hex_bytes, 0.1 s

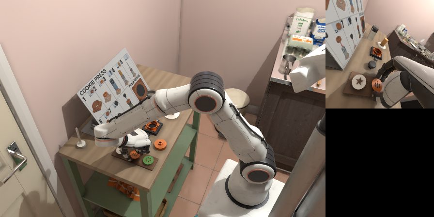R -126 1028 805, 0 100 1, 68 -1 73, 42, tips 21 35 176, 34 98 178, 9 97 177, -14 58 84, -31 58 76. Base. Camera 1057, 0 68 73, 100 0 0

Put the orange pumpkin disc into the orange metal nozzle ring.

82185C78D7F77FF778CDF8008008008008008008008008007FB80E7F3800800800800800800
